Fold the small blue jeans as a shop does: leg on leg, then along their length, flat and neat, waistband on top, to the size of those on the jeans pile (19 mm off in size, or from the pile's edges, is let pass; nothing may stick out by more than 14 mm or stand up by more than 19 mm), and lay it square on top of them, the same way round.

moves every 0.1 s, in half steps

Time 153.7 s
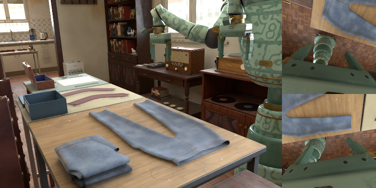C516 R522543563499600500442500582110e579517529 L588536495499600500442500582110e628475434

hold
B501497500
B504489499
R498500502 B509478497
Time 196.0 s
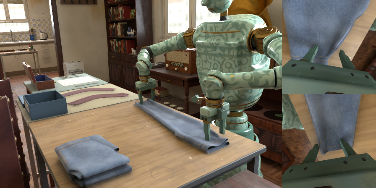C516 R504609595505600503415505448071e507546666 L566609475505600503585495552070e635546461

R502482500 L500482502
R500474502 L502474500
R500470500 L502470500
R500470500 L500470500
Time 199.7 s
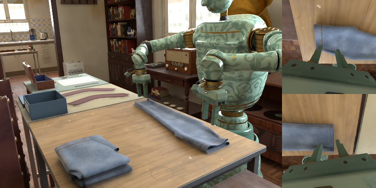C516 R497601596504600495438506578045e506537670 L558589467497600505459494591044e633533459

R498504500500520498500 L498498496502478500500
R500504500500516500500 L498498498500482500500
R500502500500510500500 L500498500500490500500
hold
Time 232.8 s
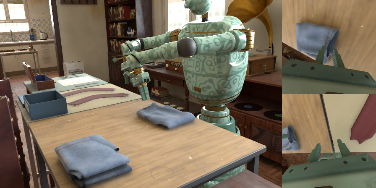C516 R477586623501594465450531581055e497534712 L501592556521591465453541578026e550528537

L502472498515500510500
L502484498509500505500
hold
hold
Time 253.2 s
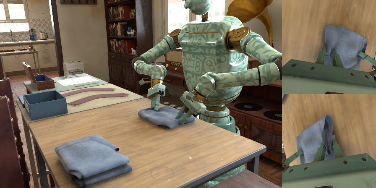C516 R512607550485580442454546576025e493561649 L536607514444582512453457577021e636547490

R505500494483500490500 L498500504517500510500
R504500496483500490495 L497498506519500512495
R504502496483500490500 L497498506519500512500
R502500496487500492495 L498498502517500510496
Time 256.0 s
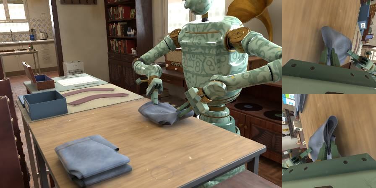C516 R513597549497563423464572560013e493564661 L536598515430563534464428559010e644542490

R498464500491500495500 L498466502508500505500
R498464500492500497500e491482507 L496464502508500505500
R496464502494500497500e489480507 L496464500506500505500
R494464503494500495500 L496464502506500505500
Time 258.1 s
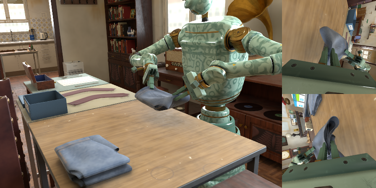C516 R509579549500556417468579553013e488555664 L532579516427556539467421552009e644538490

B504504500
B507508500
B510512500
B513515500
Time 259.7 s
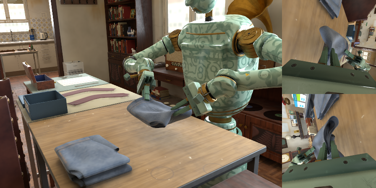C516 R501579500500556417468579553013e481555615 L524579466427556539467421552009e637538440

B522526500
B520524500
B518521500
B516518500
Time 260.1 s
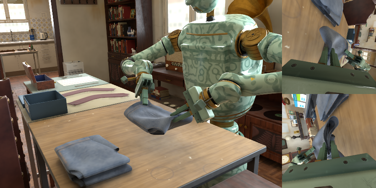C516 R500579486500556417468578553013e479555601 L522579452427556539467421552009e635538427

B513516500
B510512500
B507508500
B504505500
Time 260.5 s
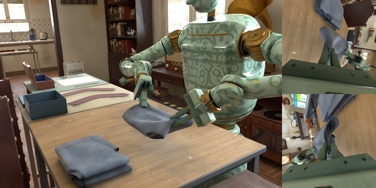C516 R498579479500556417468578553013e478555594 L521579445427556539467421552009e634538420

hold
R502498502
hold
hold
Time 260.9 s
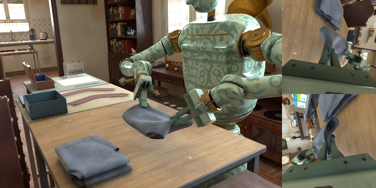C516 R498579478500556417468579553013e478555594 L521579445427556539467421552009e634538419

hold
hold
hold
R490496497 L490496497
R481492492498500500500 L481492492500502502500
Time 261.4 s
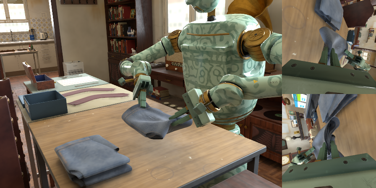C516 R497579478500556417468579553013e478555593 L520579444427556539468421552009e633539419

R473490489 L473490489
R471490489 L471490489
R467490488 L467490486
R463490488498500500500 L463490486
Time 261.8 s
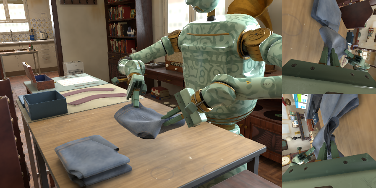C516 R490577475501556417468579553013e477552592 L513577442427555540469421552009e627542418

R461490486 L462490484
R459490485 L462492484
R457490485498500500500 L458492483
R454492483 L456494483502498500500
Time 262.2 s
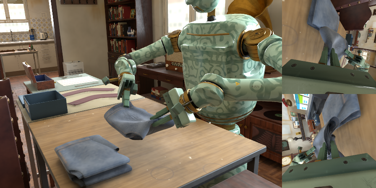C516 R481575471501555416468579552013e475549590 L503576438427555540469421552009e618545418

R454494483 L454494481
R454494483 L454496481500500502500
R454496483498500498500 L454496481
R454498483 L456498481
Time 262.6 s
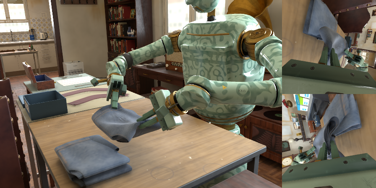C516 R470575467502555416469580551013e475547586 L493575434427555541469420552009e607547419

R454498483 L454498481
R453500485e500492478 L454500481
R455502485498502500500 L456502481500498502500
R455504485 L458504481
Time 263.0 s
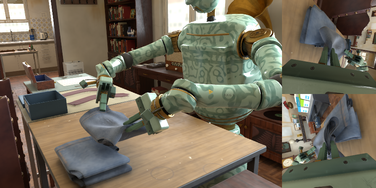C516 R460575463502554416469580551013e475546581 L483576429426554541469420551009e596549421

R458504483 L458504481
R457504485 L458504481
R461506486498500500500 L462504484
R463506486 L464504484
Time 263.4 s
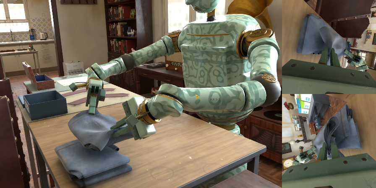C516 R451577459502554416469581550013e478547574 L473578426426554541469420551009e585550424

R467506488 L468506484502498500500
R469504489 L469506487
R473506491 L473504489
R477504493 L479504490
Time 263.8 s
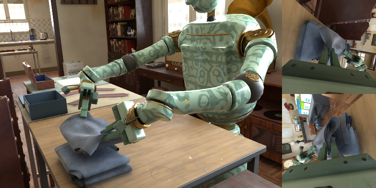C516 R444579456502553416469581550013e481547566 L467580423426554541469419550009e575549429

R488502497 L489502495498500502500
R498498500
hold
hold
hold
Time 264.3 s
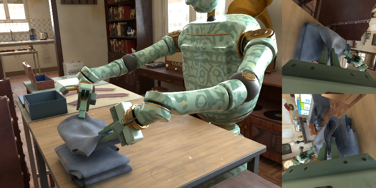C516 R443579456502553415469581550013e482547564 L466580423426553541470419551009e573548430

hold
hold
R502496502
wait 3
R502502502498500500500 L502502500
R500506502 L502506500502500500500
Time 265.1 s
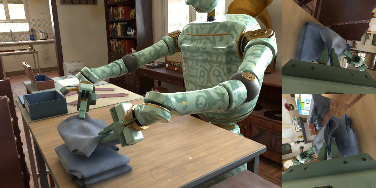C516 R443580456502553415469581550013e482547564 L466581423426553541470419550009e573548430

R500508502498500498500 L500508500
R500508500496500498500 L500508498502500502500
R500510500 L502510498504500502500
R500512502496500498500 L502512500
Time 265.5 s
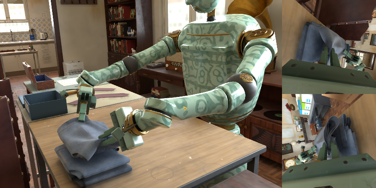C516 R443582456503551414470582548013e483549563 L465583422426551542471418548009e572550432

R500514502 L500514500502498502500
R500514502496502500500 L500516500502498502500
R502512500496502498500 L502516500504500502500
R502514502496500498500 L502514500504500502500
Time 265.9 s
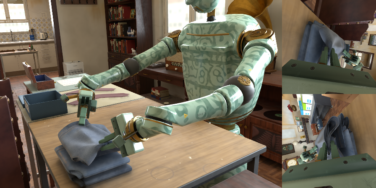C516 R443585456503549413472584547013e484551562 L465587422425549543472416546009e571552433

R500516502 L500514500502500502500
R500514500496500500500 L500516500502500502500
R502514500496500498500 L502514498504500502500
R502514502496500498500 L502514500
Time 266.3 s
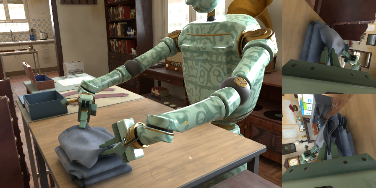C516 R443589456504547412473585544013e486553561 L465590422424547545473414544009e569553435

R500512502 L502512500502498500500
R502510500498500498500 L502512500502498500500
R502510500498500498500 L500510498502500502500
R500508502498500500500 L500508500
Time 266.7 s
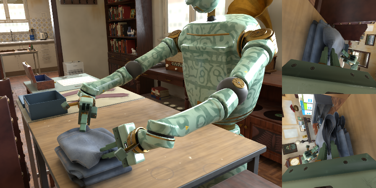C516 R443591456504546411474586543013e487554559 L465593422423545545474414543009e567553437

R500504502498500500500 L500504500
hold
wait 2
L500500500
R500500500
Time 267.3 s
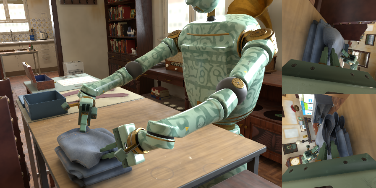C516 R443592456504545411474587543013e487555559 L466593422423545545474413543009e567553437

hold
R500498500500500500510 L500498500500500500506
R502492498500500500506 L498494502
R502488496 L498492504500500500506
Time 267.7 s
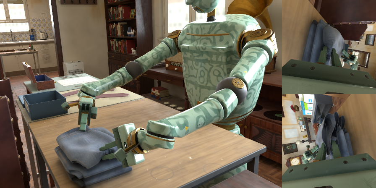C516 R443591456505545411474587543020e487555559 L465593422423545545474413543022e567553437

R502490496500500500505 L498490504
R504492498500500500510 L500492504500500500505
R504492498 L498492504
R502494498500500500504 L500494504500500500506
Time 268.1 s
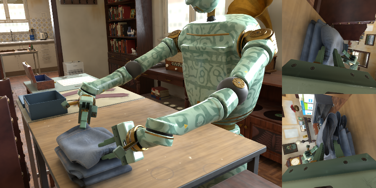C516 R443590455504545411474587543034e487554560 L465591423423545545474413543033e567553437

R502494498 L499492506
R502494498500500500506 L500494504500500500505
R502492498 L500494504
R502492498500500500504 L500494504500500500506
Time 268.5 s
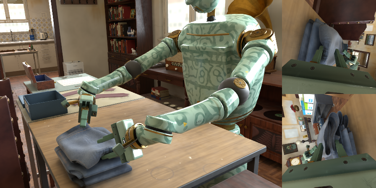C516 R444589455504546411474586543044e486554560 L464590424423546545474414543044e568553436

R502494498 L500494502
R500494502 L502492500
R497494508 L507494495
R494494513 L509496489
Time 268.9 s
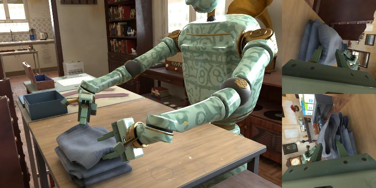C516 R443588455504546411474586543044e486554561 L465589423423546545474414543044e569553435

R496496516 L511496487
R494496517498500500503 L511494487500500500503
R494496515 L511494487
R494494515 L511494487e505490492
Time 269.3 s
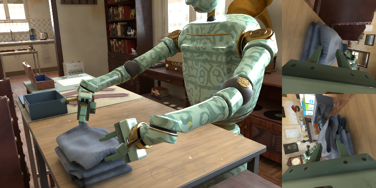C516 R442587459504545411474587542047e485555564 L467589420423546545474414543047e570553434

R494494519 L513494487
R496492522 L516492486
R496492520e487496525 L515492488
R494492519 L513492487
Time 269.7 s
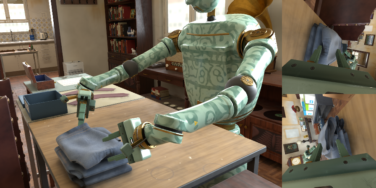C516 R440586463504545411474587543047e483555569 L470587417423546545474414543047e572551432

R494490519 L516492486
R500486518502500502500 L515488490498500500500
R502480516508500505500 L517482496494500497500
R506476515509500505500 L516476500491500495500
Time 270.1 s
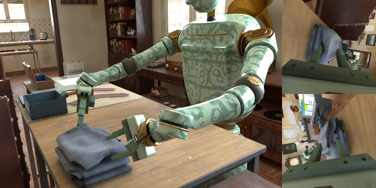C516 R440583467503548412473585546047e480553574 L473584415424548544473415546047e576551430

R509474513511498507500 L518474502491500493500
R508476515511498507500 L516474502491500493500
R508474515509500505500 L516476502489500493500
R507480511508500505500 L514480502
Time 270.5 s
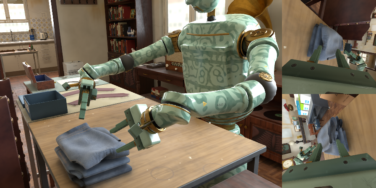C516 R441578470501555416469580552047e477548579 L477579415427555539468421552047e582549425

R503488506504500502500 L508488501496500498500
hold
R500500500
hold
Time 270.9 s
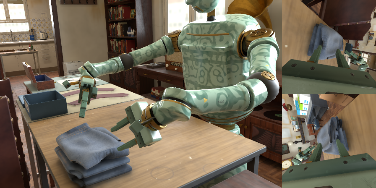C516 R441577470501556417468579553047e476547580 L477578415427556539467422553047e584548424

R504496502502500502507 L504496502498502500507
R509490505506500503500 L508492505494502497500
R515484510509500505510 L511486509491500495507
R517484512513498508500 L515484512489500493500
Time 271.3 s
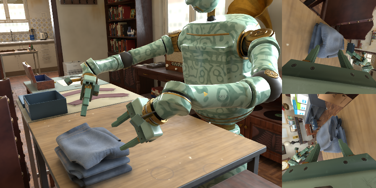C516 R444575471499560420466575557061e475545581 L479576416429560536466425557061e586546423

R519484512515498508508 L519482510485500490508
R519484512517500510500 L519482512483500488500
R519482512519500510508 L517482512483502488508
R521484510519498510500 L517484512481502488500e509468489
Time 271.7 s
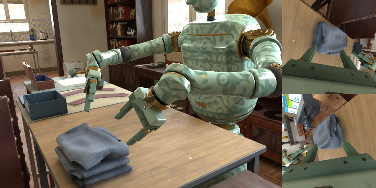C516 R447572474494570429460564566077e473538583 L483573418434570528460437566077e589542421

R521486508521498510507 L517486512479502486508
R519486508523498511500 L517484512479500486500
R517488506525498513508 L515486514479500486507
R516490504525498513500 L511490513480502484500
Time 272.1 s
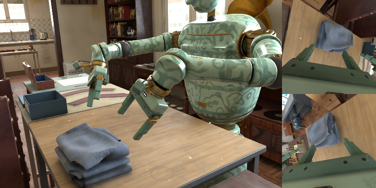C516 R451569476488580442454547575092e473531580 L486570421443580515454453575092e590535419

R516492500523500511508 L506490517478502483508
R516494498523500511500 L502490518480502484500
R519492492523498511500 L500492520480502484500
R517494490523498511500 L500494520481502486500
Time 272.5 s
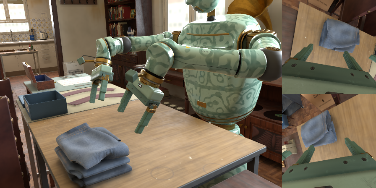C516 R455568474481588456450530582100e475524572 L486569425453588503451471582100e585530420

R515496490521500510500 L498496520483500488500
R515498492517500508500 L496496518485500488500
R509498495511500505500 L499496512491500491500
R504498496 L499498506496500496500
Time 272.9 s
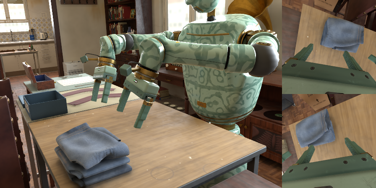C516 R457568473476591467449518584100e478520564 L485568428460591494449483584100e580527422

hold
hold
hold
R495508493502500502477 L486506496500500504476
R488516483506500505460 L473516491499500506460
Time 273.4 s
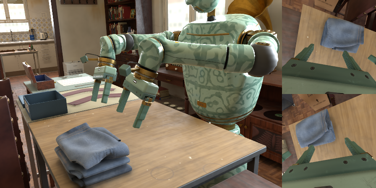C516 R456568472475591467449517584096e478521562 L484569427459591494449482584079e579527422

R484520478506500505460 L467522490499500506473
R486520478505500507468 L469522489497498506470
R486518480503500506500 L469518490497498506500
R486516480503500506478 L469518490499500508478
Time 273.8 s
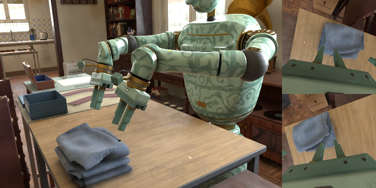C516 R453573467472591471449511585033e482523555 L477574425456589493449481584030e574531425

R486518480505500507500 L467520490499500508500
R486520480505500507500 L467520490499498506500
R488522485 L473522493498498504500
R489524489 L478524496
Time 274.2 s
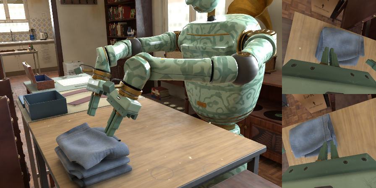C516 R450578463469591474448507585011e488526547 L470579423452587492449479584005e569534429

R491524493 L480524498
R493524493 L482524496
R496524496 L488524499
R500522500 L496522500
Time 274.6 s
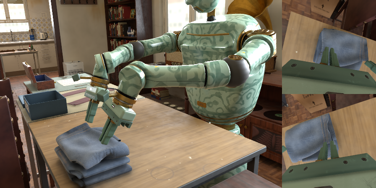C516 R448583461469591474448507585011e491529544 L466585422452587492449480584005e565537432

R500520500 L500520500
R500522502 L502520500
R502524500 L502520500
R500522500 L502518500
